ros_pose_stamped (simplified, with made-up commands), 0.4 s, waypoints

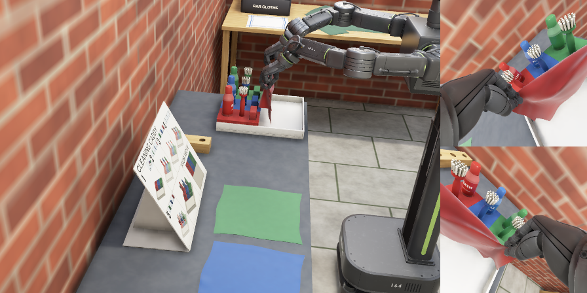R 649 -102 188, 0 0 -100, 100 0 0, 0, tips 12 29 106, 20 39 105, 6 42 106, -9 36 47, -18 35 43. L 649 99 186, 0 0 -100, -100 0 0, 0, tips 11 -38 100, 19 -34 102, 5 -47 104, -8 -36 47, -18 -35 43. Base. Camera 635 1999 996, 9 -86 -50, -99 -13 4
right_pose: {position: {x: 0.6485, y: -0.1017, z: 0.1879}, orientation: {x: -0.707, y: -0.708, z: 0.000, w: 0.000}}
right_gripper: {position: 0.0000}
right_thumb: {thumb_x: 0.0123, thumb_y: 0.0289, thumb_z: 0.1057}
right_index: {index_x: 0.0204, index_y: 0.0394, index_z: 0.1047}
right_middle: {middle_x: 0.0060, middle_y: 0.0423, middle_z: 0.1061}
right_ring: {ring_x: -0.0086, ring_y: 0.0361, ring_z: 0.0467}
right_little: {little_x: -0.0184, little_y: 0.0351, little_z: 0.0428}
left_pose: {position: {x: 0.6489, y: 0.0985, z: 0.1863}, orientation: {x: -0.707, y: 0.707, z: 0.002, w: 0.001}}
left_gripper: {position: 0.0000}
left_thumb: {thumb_x: 0.0109, thumb_y: -0.0378, thumb_z: 0.1004}
left_index: {index_x: 0.0187, index_y: -0.0338, index_z: 0.1024}
left_middle: {middle_x: 0.0048, middle_y: -0.0474, middle_z: 0.1036}
left_ring: {ring_x: -0.0085, ring_y: -0.0358, ring_z: 0.0469}
left_little: {little_x: -0.0181, little_y: -0.0346, little_z: 0.0428}
base: {forward: 0.0000, left: 0.0000, turn_left: 0.000}

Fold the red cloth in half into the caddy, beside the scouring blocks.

right_pose: {position: {x: 0.6265, y: -0.1011, z: 0.1920}, orientation: {x: -0.707, y: -0.708, z: -0.001, w: 0.001}}
right_thumb: {thumb_x: 0.0168, thumb_y: 0.0633, thumb_z: 0.0888}
right_index: {index_x: 0.0144, index_y: 0.0254, index_z: 0.0980}
right_middle: {middle_x: 0.0030, middle_y: 0.0262, middle_z: 0.0960}
right_ring: {ring_x: -0.0091, ring_y: 0.0356, ring_z: 0.0470}
right_little: {little_x: -0.0179, little_y: 0.0344, little_z: 0.0435}
left_pose: {position: {x: 0.6351, y: 0.0986, z: 0.1904}, orientation: {x: -0.707, y: 0.707, z: 0.002, w: 0.001}}
left_thumb: {thumb_x: 0.0154, thumb_y: -0.0533, thumb_z: 0.0921}
left_index: {index_x: 0.0139, index_y: -0.0256, index_z: 0.0973}
left_middle: {middle_x: 0.0044, middle_y: -0.0385, middle_z: 0.0994}
left_ring: {ring_x: -0.0086, ring_y: -0.0360, ring_z: 0.0466}
left_little: {little_x: -0.0178, little_y: -0.0346, little_z: 0.0428}
